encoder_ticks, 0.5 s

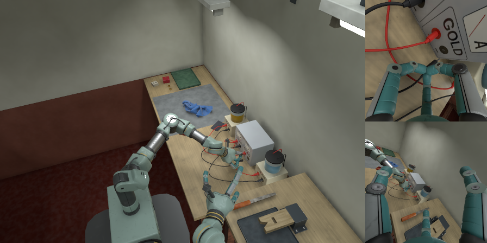R joints 89 42 -23 135 -126 88 -70, 395 -86 484, 61 79 -7, 79 -61 -1, 142, tips 0 -82 147, 71 41 147, -71 41 147. L joints 102 48 -117 100 -139 59 53, 649 290 48, 63 0 -78, 78 0 63, 2, tips 0 8 130, 8 -3 133, -10 -3 133. Torso joints 252. Base. Camera 138 -591 1285, 16 73 -67, 96 -29 -8
3066,2528,1791,3589,612,3044,1256,142,0,-82,147,71,41,147,-71,41,147,3211,2595,720,3187,469,2716,2651,2,0,8,130,8,-3,133,-10,-3,133,252,0,0,2048

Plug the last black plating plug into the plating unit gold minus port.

3065,2528,1791,3589,612,3044,1256,142,0,-82,147,71,41,147,-71,41,147,3205,2583,725,3155,490,2704,2632,0,0,4,128,-3,2,125,0,0,125,252,0,0,2048
